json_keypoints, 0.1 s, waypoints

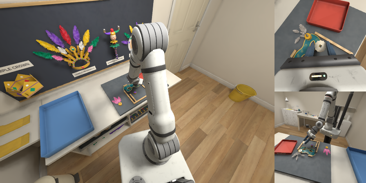R 598 -27 96, 53 -33 -78, -53 -85 0, 40. Camera -2 132 708, 62 -15 -77, -24 -97 0
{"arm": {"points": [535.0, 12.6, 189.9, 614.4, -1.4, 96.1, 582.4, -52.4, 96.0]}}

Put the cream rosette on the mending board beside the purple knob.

{"arm": {"points": [490.6, 1.8, 140.1, 567.0, -14.4, 45.1, 538.1, -60.4, 45.2]}}
